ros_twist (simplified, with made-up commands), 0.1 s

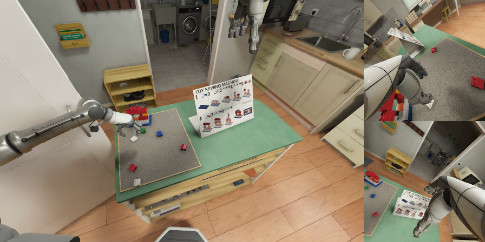R 585 -143 590, 0 0 -100, 99 16 0, 104, tips 9 -10 133, 25 112 135, 6 113 135, -11 113 131. L 577 293 135, 1 -1 -100, -36 93 -1, 52, tips 13 -17 134, 26 -85 135, 7 -85 135, -11 -43 71. Base. Camera 135 5 737, 67 3 -74, 4 -100 0

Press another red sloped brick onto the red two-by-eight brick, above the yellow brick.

right_twist: {linear: {x: 0.000, y: 0.000, z: 0.000}, angular: {x: 0.00, y: 0.00, z: 0.00}}
right_gripper: {position: 0.104}
right_thumb: {thumb_x: 0.000, thumb_y: 0.000, thumb_z: 0.000}
right_index: {index_x: 0.000, index_y: 0.000, index_z: 0.000}
right_middle: {middle_x: 0.000, middle_y: 0.000, middle_z: 0.000}
right_ring: {ring_x: 0.000, ring_y: 0.000, ring_z: 0.000}
left_twist: {linear: {x: -0.159, y: -0.023, z: -0.070}, angular: {x: 0.01, y: 0.00, z: -1.07}}
left_gripper: {position: 0.052}
left_thumb: {thumb_x: 0.000, thumb_y: 0.000, thumb_z: 0.000}
left_index: {index_x: 0.000, index_y: 0.000, index_z: 0.000}
left_middle: {middle_x: 0.000, middle_y: 0.000, middle_z: 0.000}
left_ring: {ring_x: 0.000, ring_y: 0.000, ring_z: 0.000}
cmd_vel: {linear: {x: 0.000, y: 0.000}, angular: {z: 0.00}}
